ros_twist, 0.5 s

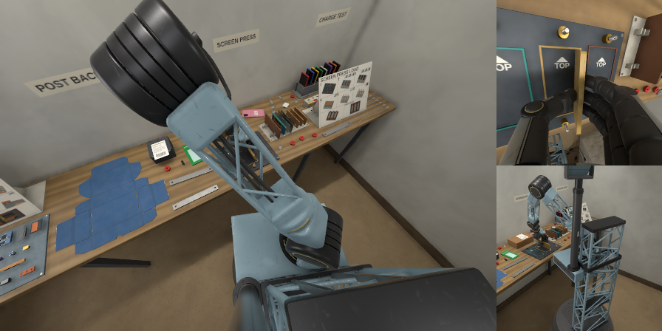R 582 117 69, 16 -38 -91, 32 -85 42, 3, tips 0 -15 175, 30 10 178, 0 11 178, -30 11 177. Base. Camera 8 194 805, 52 -7 -85, -14 -99 0

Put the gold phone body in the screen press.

twist: {linear: {x: -0.005, y: 0.010, z: 0.000}, angular: {x: 0.00, y: 0.00, z: 0.00}}
gripper: {position: 0.012}
thumb: {thumb_x: 0.000, thumb_y: -0.014, thumb_z: 0.003}
index: {index_x: 0.000, index_y: 0.010, index_z: 0.001}
middle: {middle_x: 0.000, middle_y: 0.010, middle_z: 0.001}
ring: {ring_x: 0.000, ring_y: 0.010, ring_z: 0.001}
cmd_vel: {linear: {x: 0.000, y: 0.000}, angular: {z: 0.000}}
